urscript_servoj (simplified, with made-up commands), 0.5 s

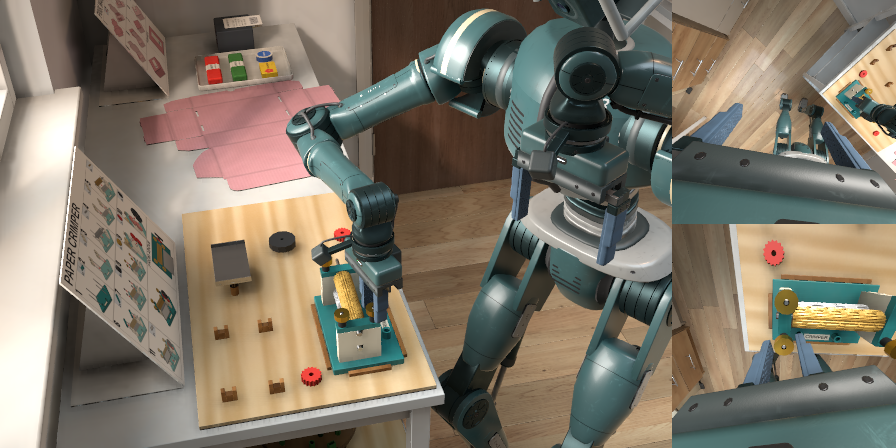R joints 59 37 -72 114 -112 98 85, 388 -126 128, -1 0 -100, -24 -97 0, 32. L joints 138 44 -107 96 -55 104 -129, 405 217 478, 0 0 -100, 0 -100 0, 110. Torso joints 414. Base. Camera 1103 657 1065, -51 -63 -58, -75 66 -4
right: servoj([1.0315, 0.6493, -1.2521, 1.9844, -1.9607, 1.7146, 1.4837])
right: rq_move(180)
left: servoj([2.4081, 0.7729, -1.8615, 1.6758, -0.9530, 1.8206, -2.2465])
left: rq_move(0)
set_torso([0.414])
set_base([0.000, 0.000, 0.0000])

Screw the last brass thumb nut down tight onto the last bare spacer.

right: servoj([1.1276, 0.6724, -1.3641, 1.9862, -1.9108, 1.6437, 0.4029])
